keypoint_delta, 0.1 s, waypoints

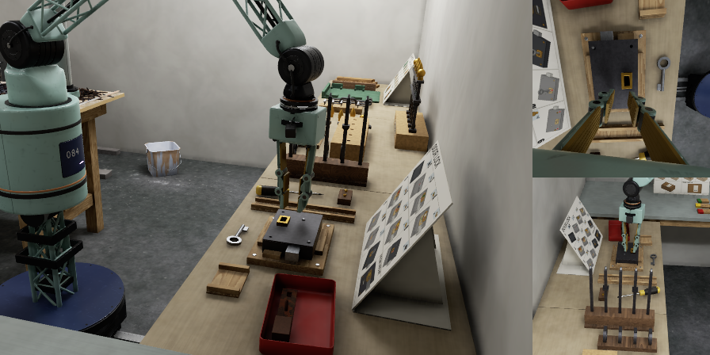R 89 495 1152, 1 100 1, -91 0 41, 34. Base. Camera 1362, 1 35 93, 100 -4 0

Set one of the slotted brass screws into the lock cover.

R550500570487500482513500518 B500500500
